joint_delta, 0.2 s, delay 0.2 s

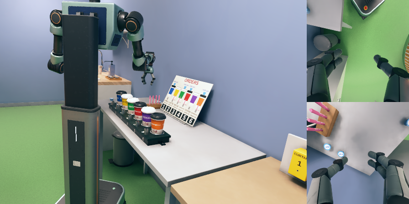R joints 33 0 73 0 -106 -73, 585 -239 181, 0 0 -100, 29 96 0, 48, tips 0 -33 145, 12 32 146, -12 32 147. L joints 7 16 105 16 -111 -38, 445 310 161, 0 1 -100, -74 67 1, 76, tips 0 48 145, 12 -46 147, -12 -46 146. Torso joints 915. Base. Camera -1153 -609 459, 95 17 -24, 19 -98 7

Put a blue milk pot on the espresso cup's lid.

R496500508500497500499t500500500i500500500 L497502505502500502501t500500500i500501500m500499500 B547500500
